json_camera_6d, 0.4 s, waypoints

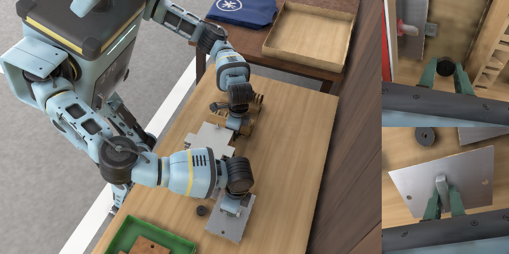R 126 256 1003, 1 65 76, 41 -70 59, 16. L 165 27 1206, 3 64 76, 41 -71 58, 30. Base. Camera 1005, -2 -64 -77
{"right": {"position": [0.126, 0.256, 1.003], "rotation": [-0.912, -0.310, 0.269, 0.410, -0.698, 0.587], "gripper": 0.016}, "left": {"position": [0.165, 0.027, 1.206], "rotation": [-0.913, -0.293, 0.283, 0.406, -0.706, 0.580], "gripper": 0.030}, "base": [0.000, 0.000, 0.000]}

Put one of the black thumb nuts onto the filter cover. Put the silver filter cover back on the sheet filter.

{"right": {"position": [0.121, 0.166, 0.912], "rotation": [-0.912, -0.309, 0.270, 0.410, -0.699, 0.586], "gripper": 0.000}, "left": {"position": [0.119, -0.092, 1.144], "rotation": [-0.847, -0.392, 0.360, 0.531, -0.657, 0.534], "gripper": 0.012}, "base": [0.000, 0.000, 0.000]}
